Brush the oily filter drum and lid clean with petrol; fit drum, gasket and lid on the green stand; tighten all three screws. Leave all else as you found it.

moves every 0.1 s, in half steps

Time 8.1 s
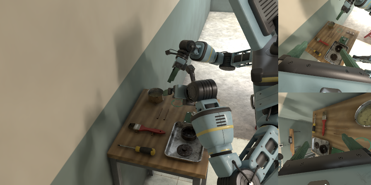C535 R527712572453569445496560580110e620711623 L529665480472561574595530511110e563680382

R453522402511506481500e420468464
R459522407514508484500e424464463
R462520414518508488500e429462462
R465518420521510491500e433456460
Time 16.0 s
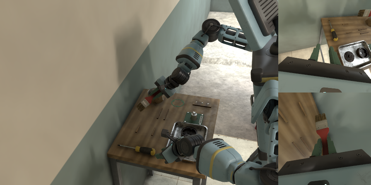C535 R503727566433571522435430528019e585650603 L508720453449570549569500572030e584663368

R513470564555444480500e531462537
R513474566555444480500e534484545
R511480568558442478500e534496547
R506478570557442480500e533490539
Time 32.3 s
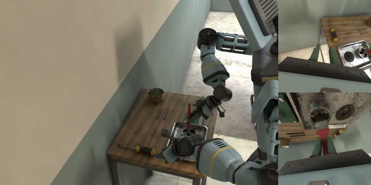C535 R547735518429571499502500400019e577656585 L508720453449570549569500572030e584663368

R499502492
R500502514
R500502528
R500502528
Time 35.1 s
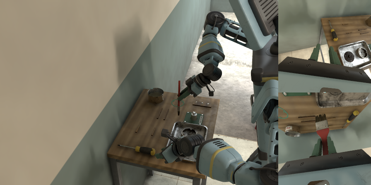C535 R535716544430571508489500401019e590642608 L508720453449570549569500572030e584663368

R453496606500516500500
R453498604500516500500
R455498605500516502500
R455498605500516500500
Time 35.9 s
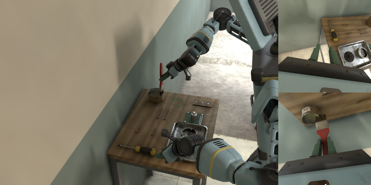C535 R515715590433570524466500406019e604644625 L508720453449570549569500572030e584663368

R463524588500514500500
R470544567500510500500
R483564536
R494568511
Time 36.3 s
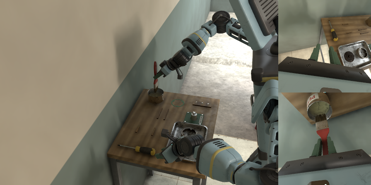C535 R509724605436571529459500409019e603650626 L508720453449571549569500572030e584663368

R500560500
R500544500
R500524500
hold
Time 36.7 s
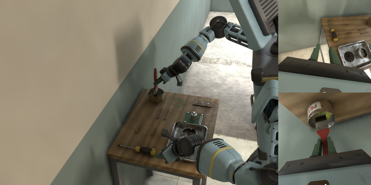C535 R509734605435570529459500409019e601656626 L508720453449570549569500572030e584663368

hold
R500496498
R500482498
R500464500
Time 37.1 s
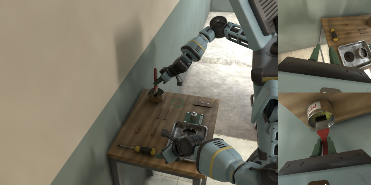C535 R509732605435570529459500409019e602656626 L508720453449570549569500572030e584663368

R502442498
R503428490500498500500e514452502
R512434461500490500500e512452498
R522450428500482500500
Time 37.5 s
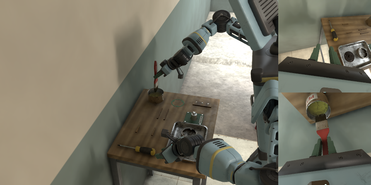C535 R510719602434570527462500408019e604647626 L508720453449570549569500572030e584663368

R528470403500476500500
R534494388500472498500
R535502382500470500500
R537502382500470500500e477492477
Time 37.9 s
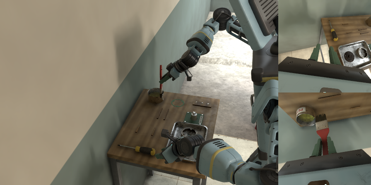C535 R517715579430570514481500402019e603644624 L508720453449570549569500572030e584663368

R537502380500470500500e472490470
R537500382500470500500e471494466
R537500382500470500500e469496463
R539502382500470500500e464498455
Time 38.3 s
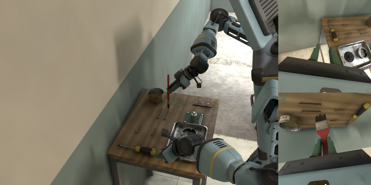C535 R525715553429570498503501400019e596642616 L508719453449570549569500572030e584663368

R539504382500470500500e462500452
R537502384500472500500e463500448
R536508388498472500500e463506446
R535512394498472500500
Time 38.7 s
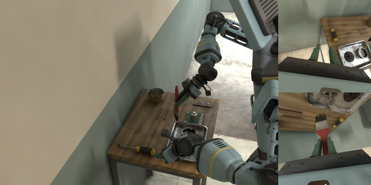C535 R533716528431570483524500403019e588642605 L508720453449570549569500572030e584663368

R534518400500474500500
R532522405500476500500
R529526411500478500500
R528526415500478500500
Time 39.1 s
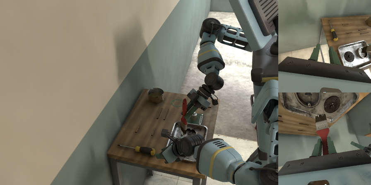C535 R540721507435570471541500409019e581647593 L508720453449570549569500572030e584663368

R524522431500482500500
R517518450500486500500
R510510473
R503504490
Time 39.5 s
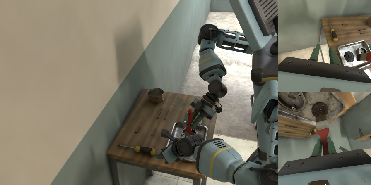C535 R544725495439570464551500414019e578651585 L508720453449570549569500572030e584663368

R500500498
hold
hold
hold
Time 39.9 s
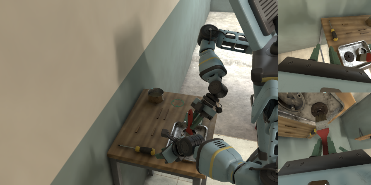C535 R544725495439570464551500414019e578651584 L508720453449570549569500572030e584663368

hold
R501518504500498500500
R503538508
R501544506500498500500
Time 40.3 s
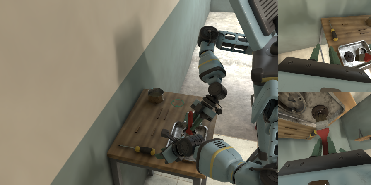C535 R545729496439570464551500414019e577654585 L508720453449570549569500572030e584663368

R500536502
R500522500
hold
hold
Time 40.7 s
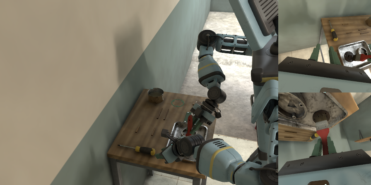C535 R545734496439570463552500414019e577658585 L508720453449570549569500572030e584663368

hold
R500502500
R500506500
R500510500e499502496
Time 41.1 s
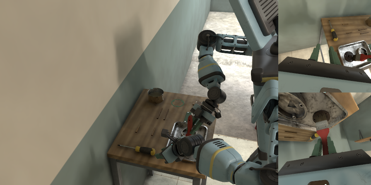C535 R545734496439570463552500414019e577659585 L508720453449570549569500572030e584663368

R500512500
R500500500
hold
hold
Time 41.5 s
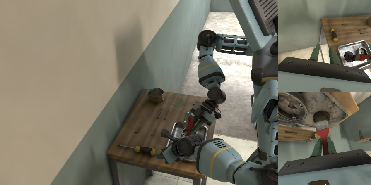C535 R545735496439570463552500414019e576658585 L508720453449571549569500572030e584663368

hold
hold
hold
R511502481
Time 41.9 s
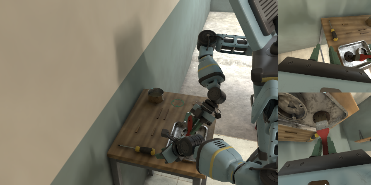C535 R545735496439570463552500414019e576658584 L508720453449570549569500572030e584663368

R518504470
R505504493
R486504524
R473504545500500498500
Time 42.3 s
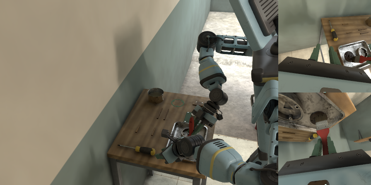C535 R546735494439570463552500415019e576659584 L508720453449570549569500572030e584663368

R476504543
R494504511
R513504478
R526504457
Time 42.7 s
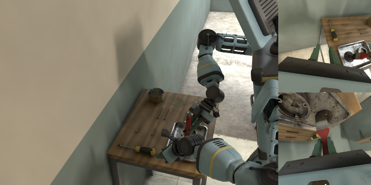C535 R544735497439570463552500415019e577658586 L508720453449571549569500572030e584663368

R524504461
R507504491
R486504524
R473504545
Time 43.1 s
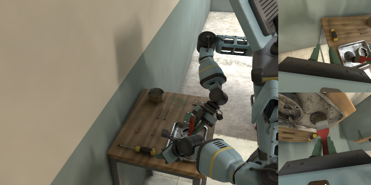C535 R546735495440570463552500415019e576659584 L508720453449570549569500572030e584663368

R473504545
R494504513
R513504478
R526504457
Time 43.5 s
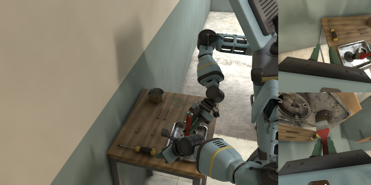C535 R543735499439570463552500415019e577659586 L508720454449571549569500572030e584663368

R524504459
R507504491
R486504526
R473504545
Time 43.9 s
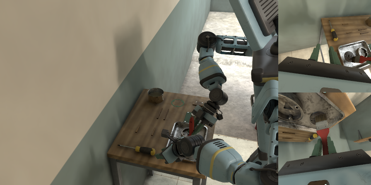C535 R546735495439570463552500415019e576659584 L508720453449570549569500572030e584663368

R474504543
R492504511
R513504478
R526504457
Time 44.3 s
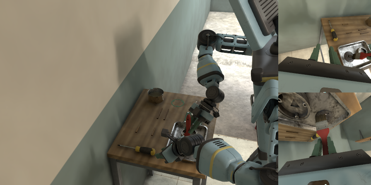C535 R544735497439570463552500415019e577659586 L508720453449571549569500572030e584663368

R526504461
R507504491
R486504524
R473504545
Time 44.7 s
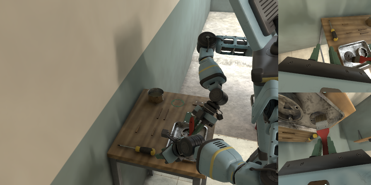C535 R546735494439570463552500415019e576660584 L508720453449570549569500572030e584663368

R474504543
R492504513
R513504478e493500475
R526504457
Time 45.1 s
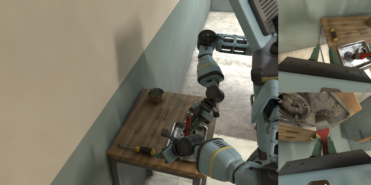C535 R543735499439570463552500415019e577659586 L508720454449571549569500572030e584663368

R524504461
R505504493
R486504526
R473504545
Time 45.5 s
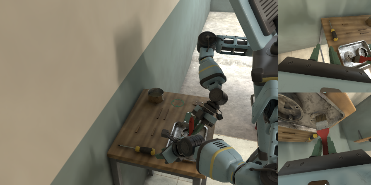C535 R546735495440570463552500415019e576659584 L508720453449570549569500572030e584663368

R476504543
R494504511
R513504480
R514504476
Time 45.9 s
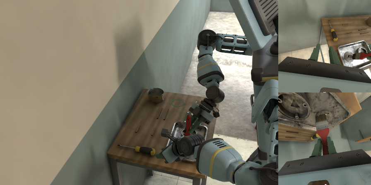C535 R544735498439570463552500415019e577659586 L508720453449571549569500572030e584663368

hold
R502504500
hold
R503504496
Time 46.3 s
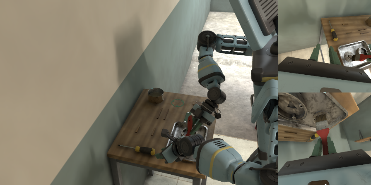C535 R545735496439570463552500414019e577659585 L508720453449570549569500572030e584663368

R511504481
R518504470
R505504493
R486504524
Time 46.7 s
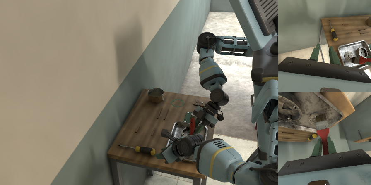C535 R547735493439570463552500415019e576660582 L508720453449570549569500572030e584663368

R473504547
R476504543
R492504511
R511504479
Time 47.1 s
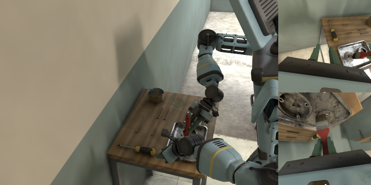C535 R543735500440570463552500415019e577659588 L508720453449570549569500572030e584663368

R516504476
hold
hold
hold
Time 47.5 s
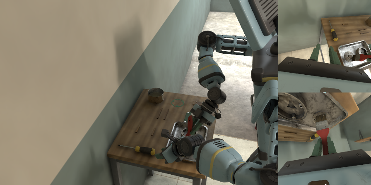C535 R545735496439570463552500415019e577660585 L508720453449570549569500572030e584663368

R500482500
R498460502498502498500e504462503
R489438507488516496500
R482434514477530493500
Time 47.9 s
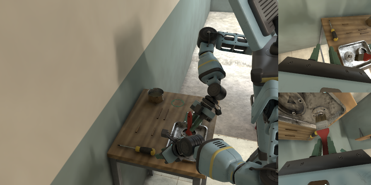C535 R544729496439570463550498414019e577654587 L508720453449571549569500572030e584663368

R469450520463548489500
R462478525454560485500
R458492528450566483500
R455490530450568485500
